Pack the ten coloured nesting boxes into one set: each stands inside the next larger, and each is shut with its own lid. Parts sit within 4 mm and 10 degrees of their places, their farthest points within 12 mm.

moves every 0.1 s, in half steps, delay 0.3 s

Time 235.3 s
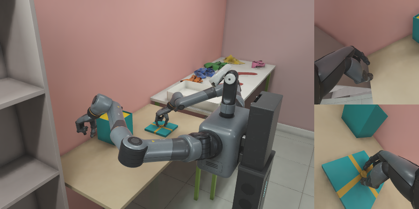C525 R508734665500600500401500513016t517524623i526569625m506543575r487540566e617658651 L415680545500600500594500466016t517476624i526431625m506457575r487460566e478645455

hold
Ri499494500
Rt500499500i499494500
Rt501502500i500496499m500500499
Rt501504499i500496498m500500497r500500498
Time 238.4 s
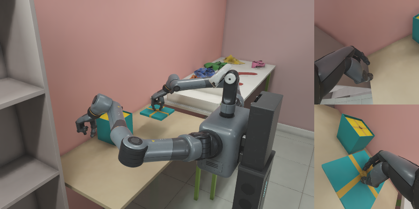C525 R498700662501600500401501513009t517528624i525563625m506543569r487541561e612650651 L415680545500600500594501466016t517476624i526431625m506457575r487460566e478645455

R404466461
R402474460e395496479
R401480459500500500500e394492469
R401482459
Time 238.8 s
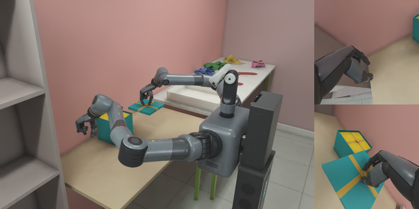C525 R480688655502600499401502513009t517528624i525563625m506543569r487541561e592651651 L415680545499600500594501466016t517476624i526431625m506457575r487460566e478645455

R401488459
R399496461
R401506462502502501500
R417518467
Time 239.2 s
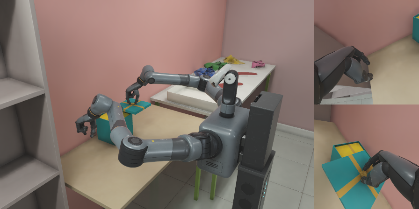C525 R458683646503600499401503513009t517528624i525563625m506543569r487541561e570651645 L415680545500600500594501466016t517476624i526431625m506457575r487460566e478645455

R436530474502500501500
R461536487
R482532496
R494520501
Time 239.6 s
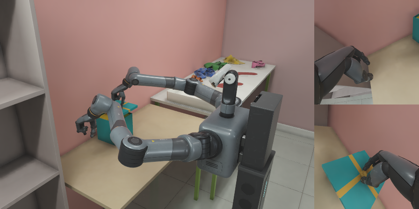C525 R438684638503600500401503514009t517528624i525563625m506543569r487541561e549651632 L414680545500600500594501466016t517476624i526431625m506457575r487460566e478645455

hold
hold
hold
R501504503501498503500
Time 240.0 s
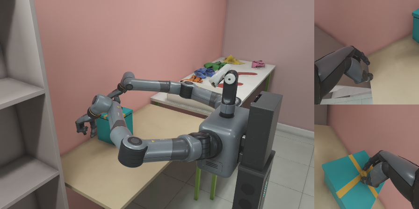C525 R432690636503600500401503513009t517528624i525563625m506543569r487541561e544654626 L415680545500600500594500466016t517476624i526431625m506457575r487460566e478645455

R502508504502494504500
R502510501
R500508500500498500500
R501514498
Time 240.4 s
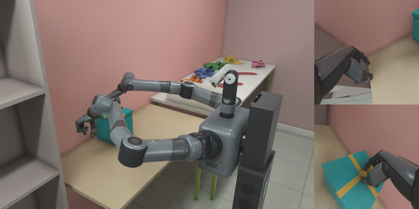C525 R432691637502600500401502513009t517528624i525563625m506543569r487541561e545654627 L414680545500600500594500466016t517476624i526431625m506457575r487460566e478645455

R501520498
R500520500
R500514500
hold
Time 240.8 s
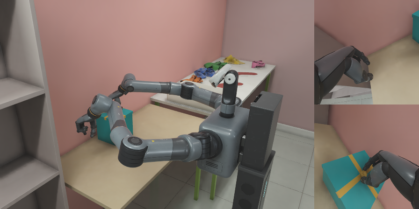C525 R432693637501600501401501511009t517528624i525563625m506543569r487541561e545656628 L415680545500600500594501466016t517476624i526431625m506457575r487460566e478645455

hold
hold
R500500500t500504499
R500498500t500501500i500499500e500490500
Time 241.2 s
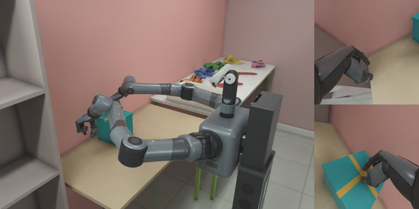C525 R432696637501600501401501511009t517528624i525563625m506543569r487541561e545657628 L415680545500600500594501466016t517476624i526431625m506457575r487460566e478645455

Rt500499500i500501500
Rt500499500i500502500
Rt500498500i500502500
Rt500497500i500502500
Rt501496500i501505500m500500501r500500501
